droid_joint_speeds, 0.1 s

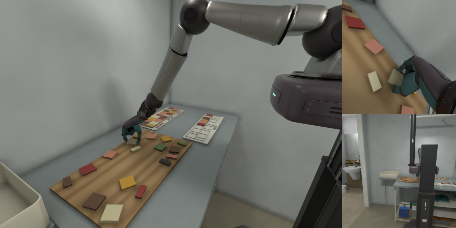R joints -5 81 -8 69 -68 -18 58, 686 54 826, 0 0 -100, 94 35 0, 27, tips 15 16 124, 16 72 125, 7 44 71, -10 40 63, -21 39 57. Torso joints 861. Base. Camera 211 548 1212, 44 -83 -35, -88 -48 2

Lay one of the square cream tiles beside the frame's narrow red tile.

[0.04, -0.30, -0.10, 0.38, 0.15, -0.10, -0.13, 0.87, 0.001, 0.009, -0.005, 0.000, 0.000, 0.000, 0.000, 0.000, -0.010, 0.000, 0.000, 0.000, 0.003, 0.000, -0.012, -0.001, 0.000, 0.000, 0.00]
